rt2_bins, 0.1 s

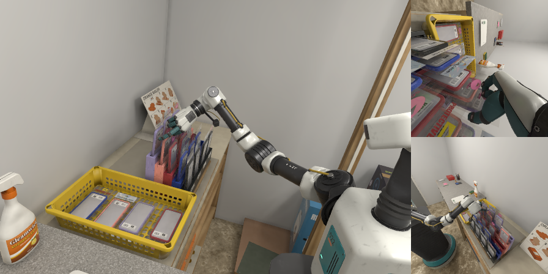R 562 -563 1134, 78 -11 -62, 7 99 -9, 57, tips 15 6 125, 21 42 63, 3 113 124, -10 38 59, -21 38 54. Base. Camera 380 444 1650, 2 -89 -45, -99 -9 13

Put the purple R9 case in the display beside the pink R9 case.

0 126 128 136 128 128 128 106 128 128 128 128 128 128 128 128 128 128 128 128 128 128 128 128 128 128
